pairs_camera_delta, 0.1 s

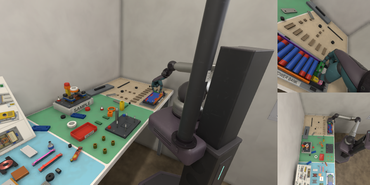R 148 -18 1164, 2 93 37, -88 -16 45, 24, tips 15 20 124, 15 74 126, 7 43 73, -10 41 62, -22 40 57. Base. Camera 487, 6 -91 -41

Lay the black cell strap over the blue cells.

position x=+4 y=+0 z=-3 rotation rx=-2.4 ry=+1.9 rz=-4.6 grip=+1 thumb thumb_x=+0 thumb_y=+0 thumb_z=+0 index index_x=+0 index_y=-1 index_z=+0 middle middle_x=+0 middle_y=+0 middle_z=+1 ring ring_x=+0 ring_y=+0 ring_z=+2 little little_x=+0 little_y=+0 little_z=+1 | base forward=+0 left=+0 turn_left=+0.0
